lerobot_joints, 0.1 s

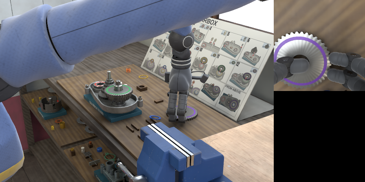R joints 121 51 -129 121 -68 9 -47, 644 -334 18, 0 0 -100, -93 -38 0, 30, tips 0 -28 158, 15 24 160, -15 24 160. Torso joints 549. Base. Camera -299 -922 597, 71 58 -40, 62 -78 -2
{"j1.pos": 121.2, "j2.pos": 51.1, "j3.pos": -129.4, "j4.pos": 121.0, "j5.pos": -68.5, "j6.pos": 8.7, "j7.pos": -47.3, "grip.pos": 20, "thumb_x.pos": 0.0, "thumb_y.pos": -28.2, "thumb_z.pos": 158.3, "index_x.pos": 15.2, "index_y.pos": 24.4, "index_z.pos": 160.1, "middle_x.pos": -15.2, "middle_y.pos": 24.1, "middle_z.pos": 159.9, "t1.pos": 549.4, "forward.pos": 0.0, "left.pos": 0.0, "turn_left.pos": 0.0}

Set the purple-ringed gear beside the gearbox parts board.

{"j1.pos": 121.0, "j2.pos": 51.0, "j3.pos": -129.5, "j4.pos": 120.8, "j5.pos": -68.6, "j6.pos": 8.9, "j7.pos": -47.5, "grip.pos": 9, "thumb_x.pos": 0.0, "thumb_y.pos": -8.5, "thumb_z.pos": 148.4, "index_x.pos": 15.2, "index_y.pos": 7.4, "index_z.pos": 152.3, "middle_x.pos": -15.2, "middle_y.pos": 9.4, "middle_z.pos": 152.4, "t1.pos": 549.3, "forward.pos": 0.0, "left.pos": 0.1, "turn_left.pos": 0.0}
